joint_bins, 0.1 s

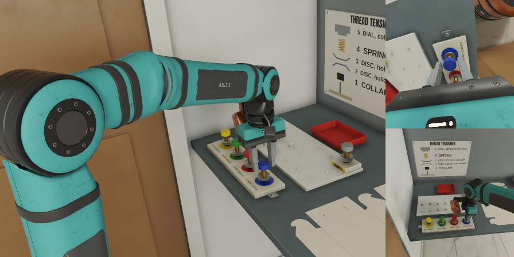R joints -33 0 109 0 70 -56, 547 320 67, 0 0 -100, -100 0 0, 38. Camera 163 -444 600, 24 87 -43, 94 -32 -14

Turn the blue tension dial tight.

128 128 128 128 128 87 87
